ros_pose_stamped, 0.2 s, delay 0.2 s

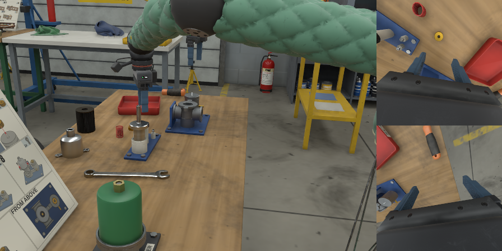R 822 -379 162, 0 0 -100, 0 -100 0, 110. L 881 12 79, -1 0 -100, 53 -85 0, 64. Camera 398 1098 467, 27 -89 -36, -95 -30 2
right_pose: {position: {x: 0.8215, y: -0.3786, z: 0.1615}, orientation: {x: 1.000, y: -0.001, z: -0.001, w: 0.000}}
right_gripper: {position: 0.1100}
left_pose: {position: {x: 0.8813, y: 0.0124, z: 0.0795}, orientation: {x: 0.962, y: 0.274, z: -0.004, w: 0.001}}
left_gripper: {position: 0.0643}

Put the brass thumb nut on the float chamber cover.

right_pose: {position: {x: 0.8216, y: -0.3785, z: 0.1618}, orientation: {x: 1.000, y: 0.000, z: -0.001, w: 0.001}}
left_pose: {position: {x: 0.9085, y: 0.0426, z: 0.0418}, orientation: {x: 0.927, y: 0.374, z: 0.003, w: 0.000}}
